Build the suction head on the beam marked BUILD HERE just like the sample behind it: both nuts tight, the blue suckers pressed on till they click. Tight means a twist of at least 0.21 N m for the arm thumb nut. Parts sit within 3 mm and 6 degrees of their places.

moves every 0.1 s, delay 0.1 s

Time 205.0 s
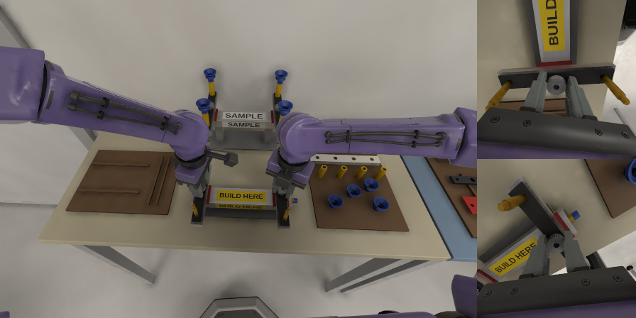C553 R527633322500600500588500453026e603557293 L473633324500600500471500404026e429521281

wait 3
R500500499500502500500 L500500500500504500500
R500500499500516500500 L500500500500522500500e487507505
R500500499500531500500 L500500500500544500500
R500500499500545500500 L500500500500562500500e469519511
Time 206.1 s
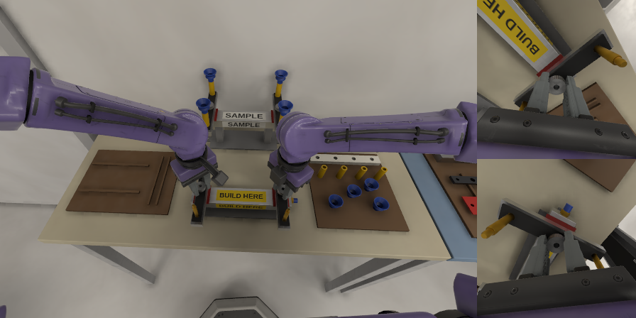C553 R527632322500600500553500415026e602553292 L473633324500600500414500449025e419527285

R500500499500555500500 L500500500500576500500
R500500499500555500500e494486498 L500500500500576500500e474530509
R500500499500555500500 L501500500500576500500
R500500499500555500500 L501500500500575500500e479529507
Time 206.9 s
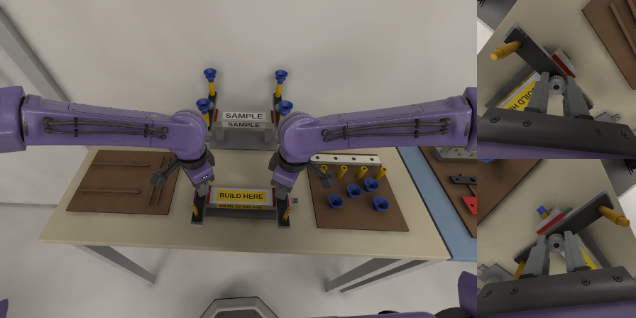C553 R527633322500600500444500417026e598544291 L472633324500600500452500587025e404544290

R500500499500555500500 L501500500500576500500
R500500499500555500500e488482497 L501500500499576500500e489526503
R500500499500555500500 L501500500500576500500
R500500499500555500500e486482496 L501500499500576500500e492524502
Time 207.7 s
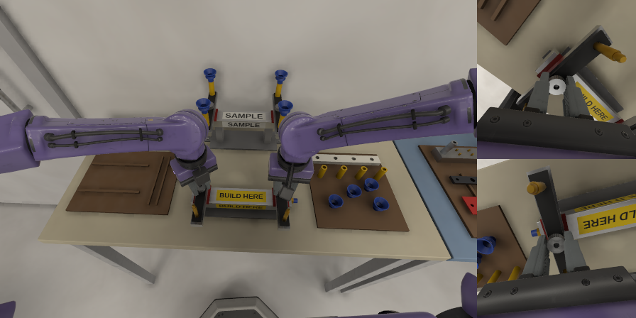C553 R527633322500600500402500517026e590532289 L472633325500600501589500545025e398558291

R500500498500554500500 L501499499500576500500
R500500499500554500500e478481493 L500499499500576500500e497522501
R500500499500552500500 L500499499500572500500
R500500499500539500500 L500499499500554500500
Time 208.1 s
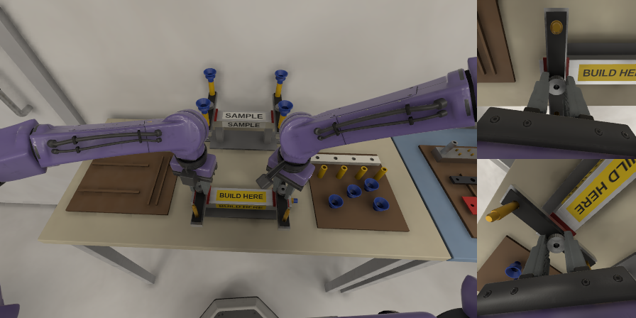C553 R527633322500600500426500568026e584526287 L472633324500600500594500467025e396565291

hold
R500500499500510500500
hold
hold
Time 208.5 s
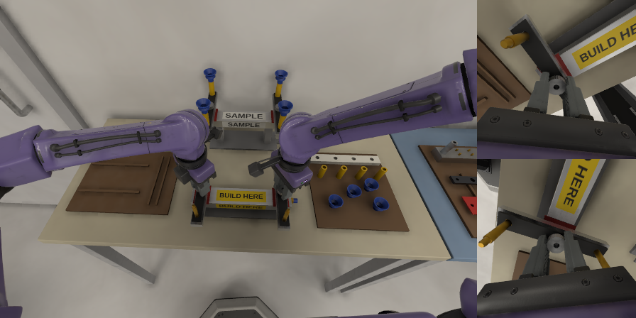C553 R527633322500600500453500588026e580523285 L473633325500600500570500429025e396569292

hold
R500500499500500500515 L500499499500500500515
R500500499500500500512 L500499499500500500513
hold
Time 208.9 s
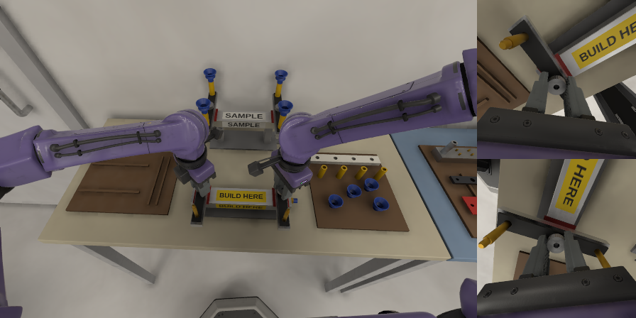C553 R527633322500600500454500589038e579523285 L472633325500600500569500428040e396569292

hold
R500500500500497500500 L500500500500497500500
R500500500500478500500e512510505 L500500500500481500500e501497500
R500500500500456500500 L500500500500461500500
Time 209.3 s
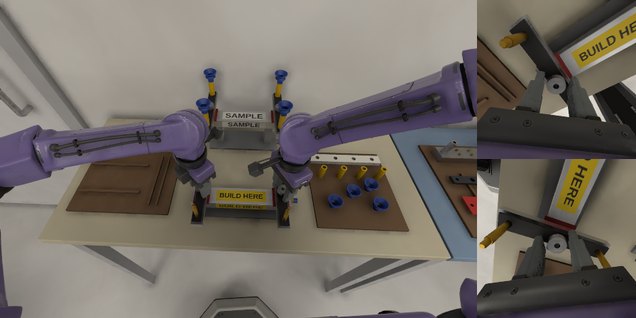C553 R527633322500600500452500588038e579523285 L473633325500600500570500429038e396568292

R500500500500437500500e528525510 L500500500500445500500e503487500
R500500500500429500500 L501500500500437500500
R500500500500425500500e528529509 L500500500500435500500e504483500
R500499500500425500500 L500500500500434500500
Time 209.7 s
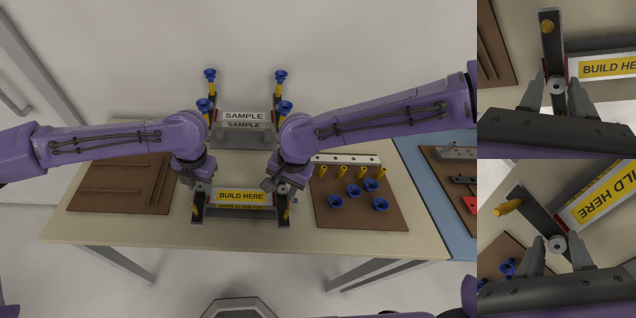C553 R527633322500600500410500544038e586529288 L473633325500600500597500476038e396565292

R500499500500424500500e524529507 L500500500500433500500e505482500
R500499500500424500500 L500500500499433500500
R500500501500424500500e519528506 L500500500499433500500e506482499
R500500501500424500500 L500499500499433500500
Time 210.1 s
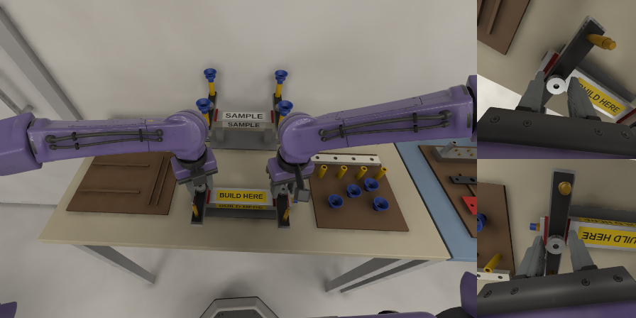C553 R527633322500600500406500465038e594537290 L473633325500600500590500544038e397559292

R500500500500424500500e515526505 L500499500500433500500e507481498
R500500500500424500500 L500499500500433500500
R501500500500424500500e513524503 L500500500500433500500e508480498
R500500500500424500500 L500500500500433500500
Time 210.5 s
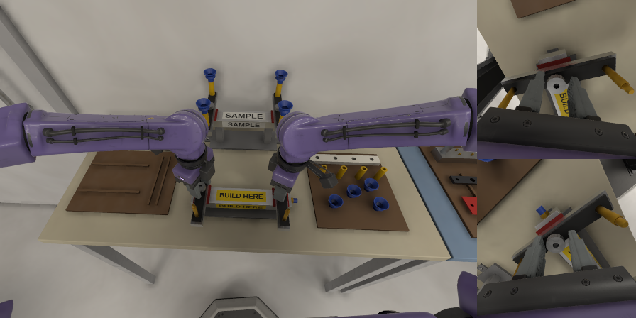C553 R527633322500600500460500408038e598545292 L473633325500600500539500592038e399553291

R501500500500424500500 L499500500500433500500e510479497
R500500500500424500500 L499500500500433500500
R500501500500424500500e509522501 L499500500499433500500e512479497
R500501500500424500500 L500499500499433500500
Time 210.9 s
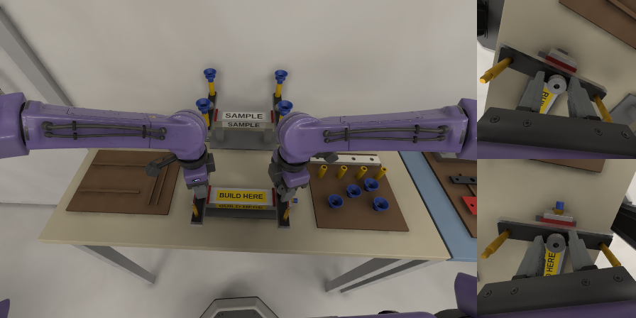C553 R527633322500600500538499408038e601551292 L472633325500600500469500595038e402547290

R500500500500424501500 L500499500499433500500e515478496
R500500500500424501500 L500499500500433500500
R500500500500424501500e506519500 L500500500500433501500e517478495
R500500500500428500500 L500500500500436500500
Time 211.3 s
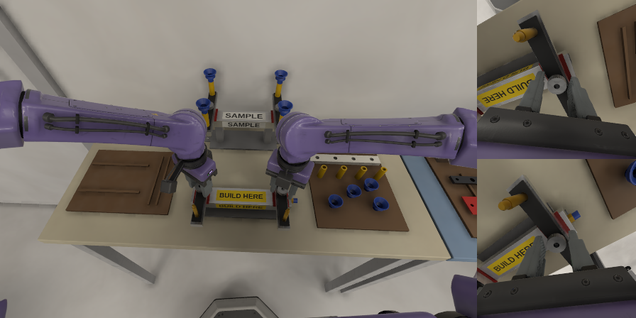C553 R527633322500600500593500464038e603557293 L472633325500600500415500552038e407540289

R500500500501447500500 L500500500500453500500
R500500500501468500500 L500500500500472500500
hold
R500500500500495500462 L499500500500496500462
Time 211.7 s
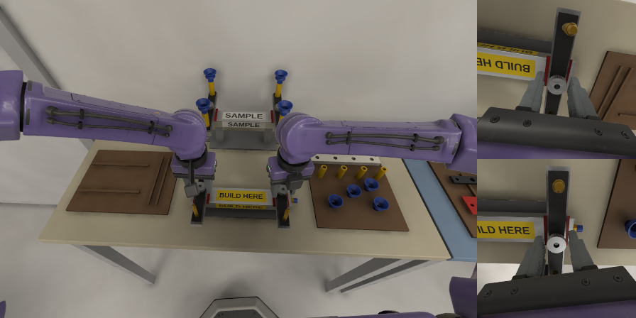C553 R527633322500600500598500518038e604561293 L472633325500600500400500506038e412534287

L500499500
hold
hold
R500500500500504500500 L500499500500504500500
R500500500500523500500e499498500 L500499500500522500500e492509503
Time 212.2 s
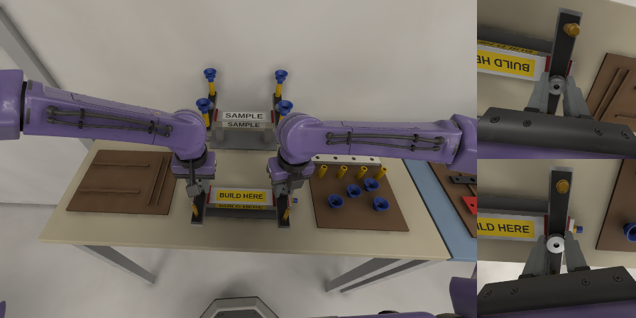C553 R527633322500600500598500521027e605561293 L472633325500600500400500504025e412533287

R500500500500545500500 L500499500500543500500
R500500500500564500500 L500499500500560500500e481523506
R500500500500572500500 L500499500500568500500
R500500500500576500500e495483499 L500499500500571500500e481527506
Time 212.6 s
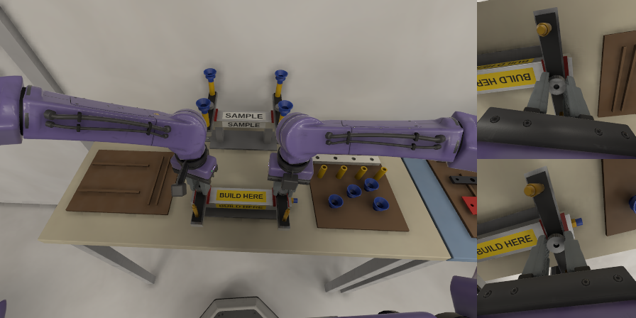C553 R527633322500600500597500476027e604560293 L472633325500600500411500545025e409537288

R500500500500577500500 L501499500500571500500
R500500500500577500500e494483499 L501499500500572500500
R500500499500577500500 L501499500500572500500
R500499499500577500500e493481498 L501499500500572500500e487525503
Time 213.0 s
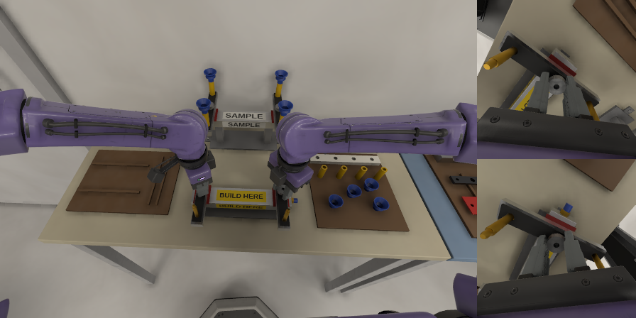C553 R527633322500600500550500413027e602554293 L473633325500600500466500594025e404545290

R501499499500577500500 L501499500500572500500
R501499499500577500500 L501499500500572500500e489525503
R501499499500577500500e489477497 L500499500500573500500
R500499499500577500500 L500499500500573500500
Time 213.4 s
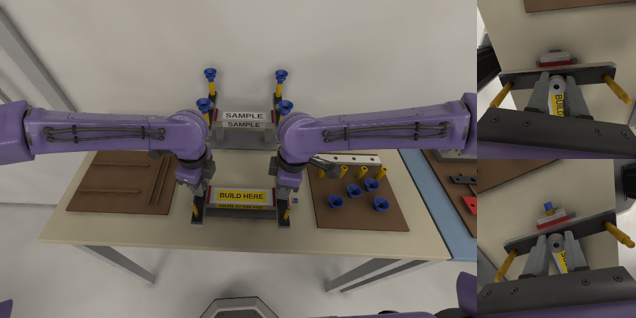C553 R527633322500600500471500404027e600548292 L473633324500600500540500591025e400552291

R500499499500577500500e487476496 L500499500500573500500e492522502
R500499498500577500500 L500499500500572500500
R500499498500578500500e484475494 L500499500500572500500e494522501
R500499498500577500500 L501499500500572500500
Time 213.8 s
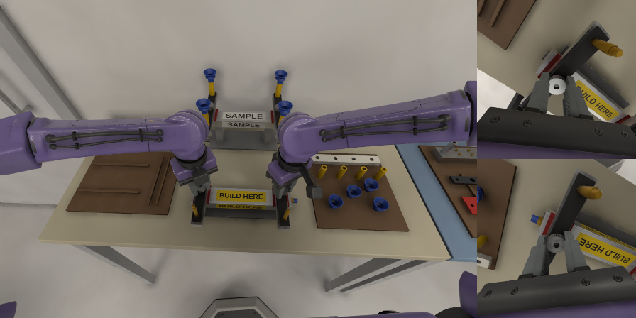C553 R527633322500600500411500455027e596541291 L472633324500600500593500538025e398559291

R500499498500577500500e480474493 L500499500500573500500e496522501
R500499498500577500500 L500499500500573500500
R500499498500577500500e475473492 L500499500500573500500e497521500
R500499498500578500500 L500499500500572500500
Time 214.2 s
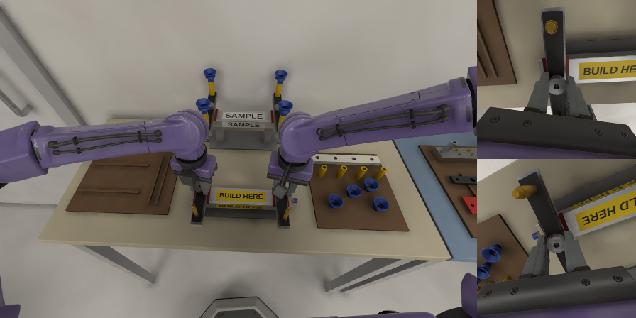C553 R527633322500600500406500535027e590532289 L472633324500600500593500462025e396565292

R499499498500577500500e470473490 L500499500500572500500e498520500
R499499498500577500500 L500499500500572500500
R499499498500573500500 L500499500500569500500e499520499
R499499498500555500500e469480489 L500499500500551500500
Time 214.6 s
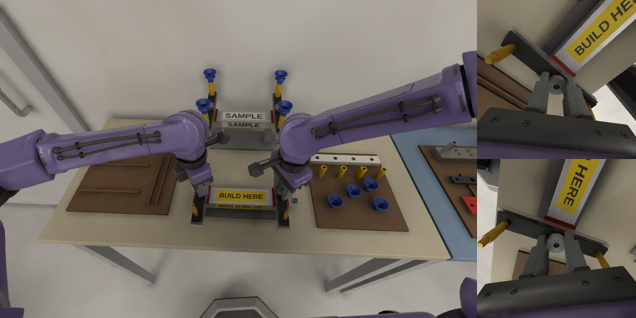C553 R527633322500600500461500592027e581524286 L472633325500600500541500409025e395571292

L500499500500531500500
R499499499
hold
hold
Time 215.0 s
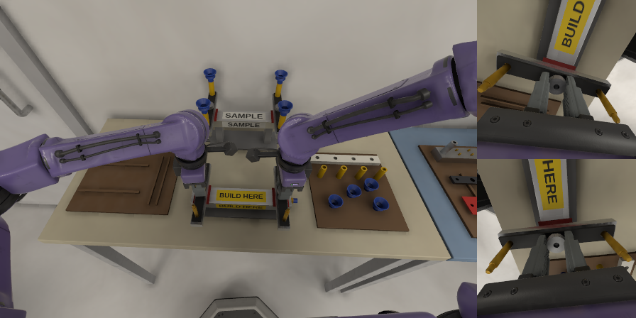C553 R527633322500600500498500600027e573519283 L472633325500600500506500400025e395575292

hold
R499499499500500500515 L500499500500499500515
R499499499500500500511 L500499500500499500513
hold
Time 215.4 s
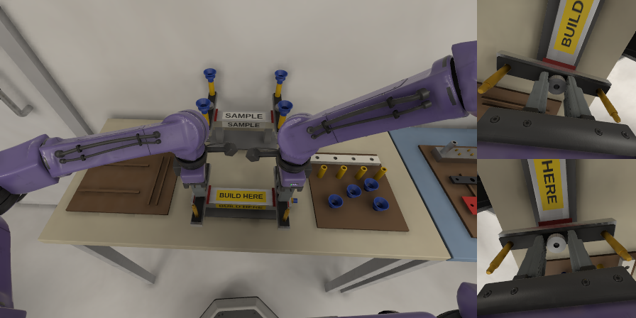C553 R527633322500600500499500600042e573519283 L472633325500600500506500400040e395575292

hold
R500500500500496500500 L501500499500496500500
R500500500500478500500 L501500499500479500500
R500500499500457500500 L500500499500459500500e500490500
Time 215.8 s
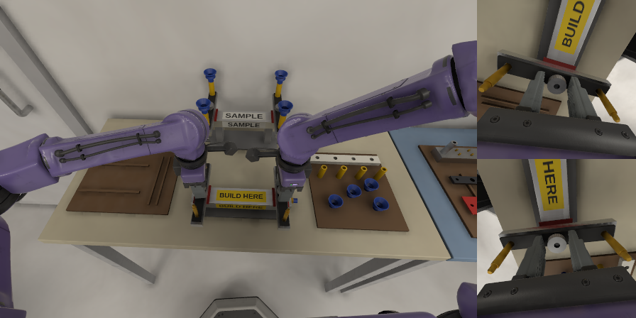C553 R527633322500600500497500600038e573519283 L472633325500600500508500400038e395575292

R500500499500440500500e530520510 L500499500500443500500
R501500500500431500500 L500500500500434500500
R501500500500428500500e533527511 L501499500500431500500
R500500501500427500500 L500500500500430500500
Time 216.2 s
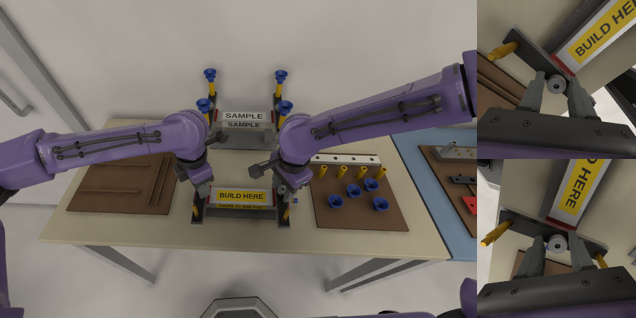C553 R527633322500600500441500581038e580523286 L472633325500600500561500420038e395571292

R500499501500426500500e529528510 L500500500500430500500e503481500
R500499501500426500500 L499500500500430500500
R500500500500426500500e524529508 L500500500500430500500e503482499
R500500500500427500500 L500499500500430500500
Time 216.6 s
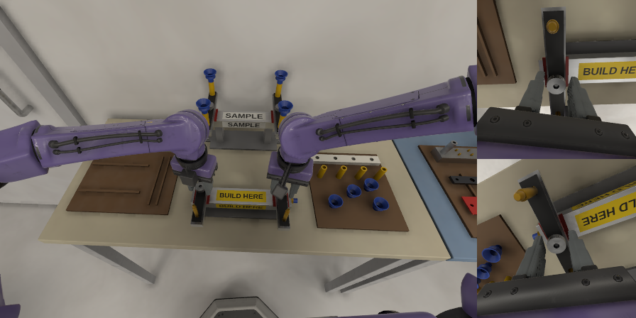C553 R527633322500600500401500515038e589532289 L473633325500600500598500482038e396565292

R500500500500427500500e520528506 L500499500500430500500e505481499
R500500500500427500500 L500499500500429500500
R501500500500426500500e516526505 L500500500500429500500e506481499
R500500500500426500500 L500500500500430500500
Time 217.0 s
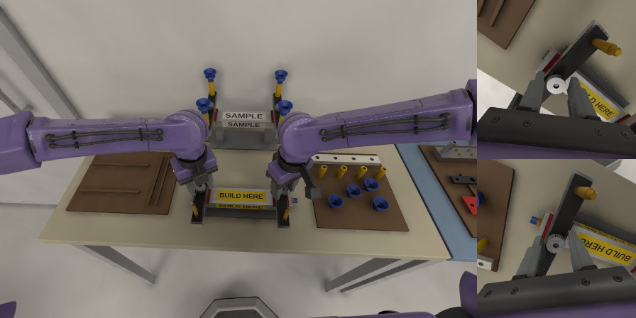C553 R527633322500600500419500441038e595540291 L472633325500600500584500554038e398559292

R500500500500426500500e513524504 L500500500500430500500
R500500500500427500500 L500499500500430500500
R500500500500427500500 L500499499500430500500e508479497
R500500500501426500500 L500499500500430500500
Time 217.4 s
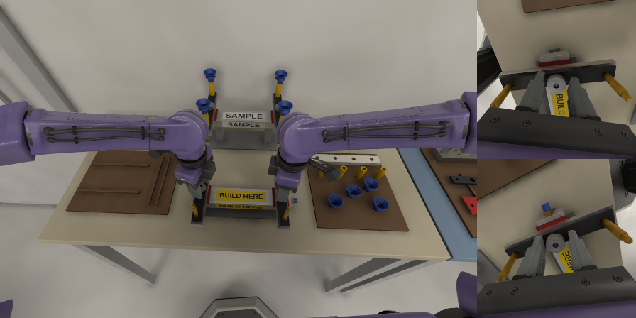C553 R527633322500600500484500401038e599547292 L473633325500600500525500597038e400552291

R500500500500426500500e509521502 L499500499500430500500
R500500500500426500500 L500500500500429500500
R500500500500426500500 L500500500500429500500e513477496
R501500500500426500500 L500500500500429500500
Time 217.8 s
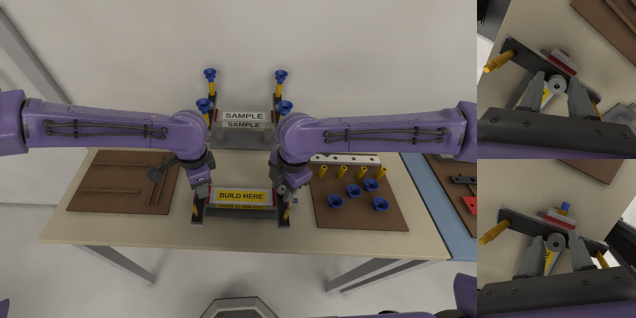C553 R527633322500600500558500419038e602553293 L473633325500600500453500588038e404545290

R500500500500426500500e507521501 L500500500500430500500
R500500500500430500500 L500499500500433500500
R500500500500448501500 L499499500500451499500
L499499500500471499500
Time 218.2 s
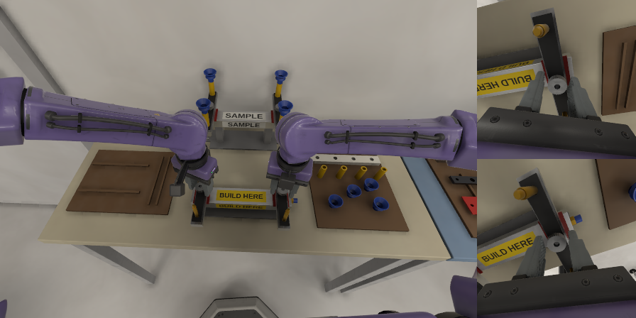C553 R527633322500600500598500482038e604559293 L473633325499600500406499534038e409538289

hold
R500500499500496500462 L500500500500496500462
hold
R500500500
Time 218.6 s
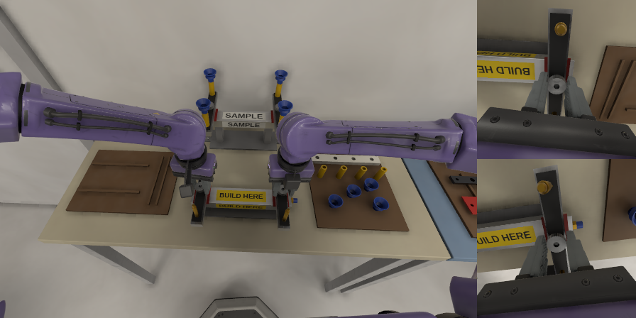C553 R527633322500600500600500500027e604561293 L472633325500600500402500518027e411535287

hold
R500500500500504500500 L500500500500503500500e497505502
R500500500500522500500 L500500500500521500500e492511503
R500500500500544500500 L500500500500541500500
R500500500500562500500 L500500500500559500500e484522506
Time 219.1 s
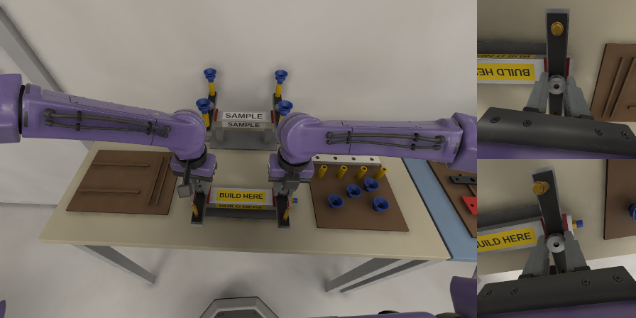C553 R527633322500600500599500490027e604560293 L472633325500600500404500526026e410536288

R500500500500571499500e494483500 L501500500500567500500
R500500500500574499500 L501500500500570500500
R500500500500575500500 L501500500500570500500e485526505
R500500500500575500500 L501500500500571500500
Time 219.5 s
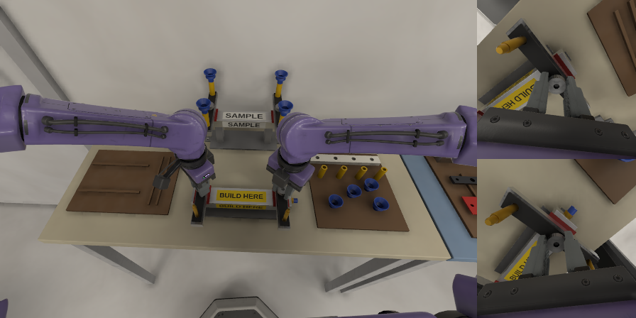C553 R527633322500600500567500426027e603556293 L472633325500600500442500582026e405542289

R501500499500576500500e492480498 L501500500500571500500
R501500499500576500500 L501500500500571500500
R501500499500576500500e490480498 L501500500500571500500e489524503
R501500499499576500500 L501500500500571500500
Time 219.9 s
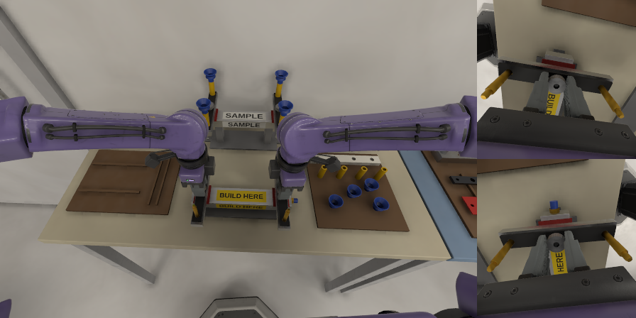C553 R527633322500600500494500400027e601549292 L473633325500600500514500599026e402549291

R501500499499576500500e488478497 L501500500500571500500e490525502
R501500499499576500500 L501500500500571500500
R500500498500576500500e485477496 L501500499500571500500
R500500498500576500500 L501500499500571500500
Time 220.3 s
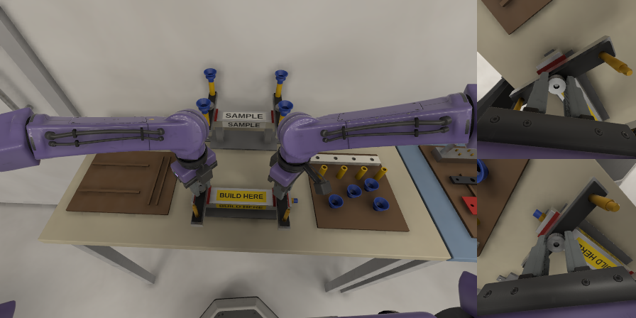C553 R527633322500600500424500435027e597542291 L473633325500600500578500563026e399557291

R500500498499575500500e483476495 L501500499500571500500e494522501
R500499498499575500500 L501500499500571500500
R500499498499576500500e478474493 L501500499500571500500
R500499498500576500500 L500500499500571500500
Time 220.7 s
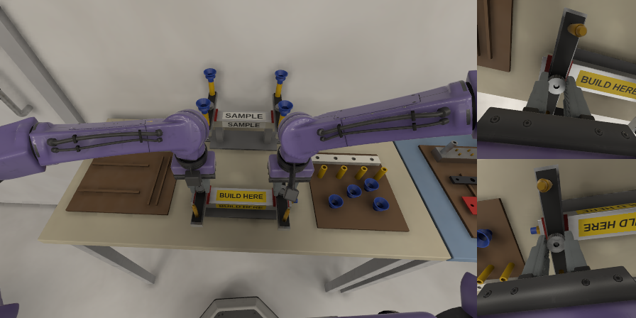C553 R527633322500600500400500509027e592534289 L472633325500600500600500493026e397563291

R500499498500576500500e474474491 L500500499500571500500e497521500
R499499498500576500500 L500500499500571500500
R499499498500576500500e469474489 L500499499500571500500e498521500
R499499498500576500500 L500499499500571500500
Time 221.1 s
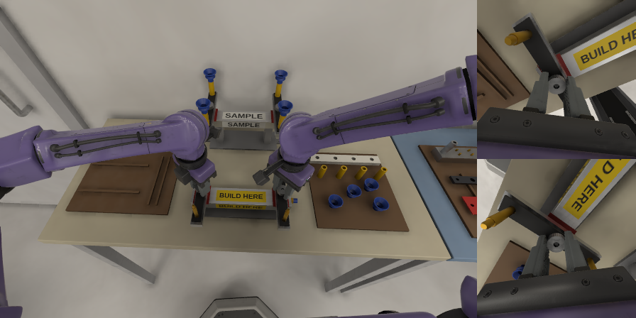C553 R527633322500600500438500578027e584526287 L472633324500600500568500427026e395569291

R499499498500572500500e452471483 L500499499500568500500e500519500
R499499499500553500500 L500499499500550500500
R499499499500532500500 L500499500500530500500
hold
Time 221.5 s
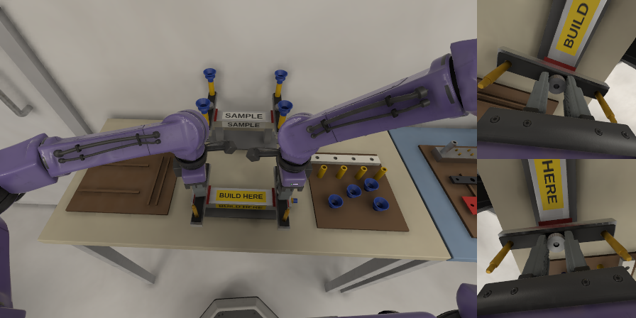C553 R527633322499600500503500600027e572518283 L472633324500600500509500400026e395574291

hold
hold
R499499499
R499499499500500500515 L500499500500500500514
R499499499500499500511 L500499500500500500511
